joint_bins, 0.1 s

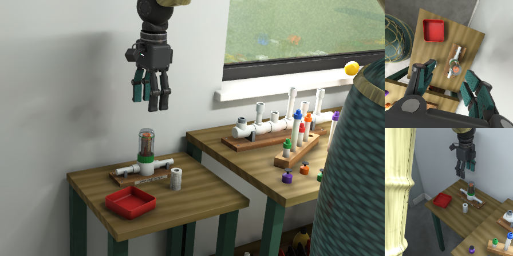R joints 148 -12 16 94 3 -51 113, 747 25 229, 0 1 -100, 100 -9 0, 68. Torso joints 403. Camera -259 755 646, 70 -61 -36, -63 -77 7

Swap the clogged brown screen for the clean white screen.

122 127 125 127 129 134 153 146 128
